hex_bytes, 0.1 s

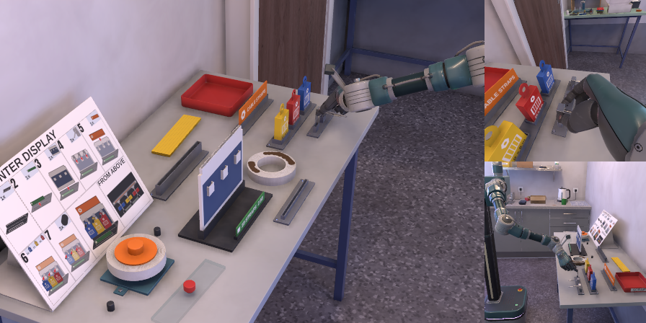R 221 1034 1835, -58 75 33, 44 -5 90, 3, tips 15 35 124, 16 61 125, 7 45 63, -10 42 56, -22 41 51. Base. Camera 1893, 0 55 84, 100 0 0

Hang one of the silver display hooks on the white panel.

8197497DD800800800FFF800800800800800800800800800800800800800800800800800800
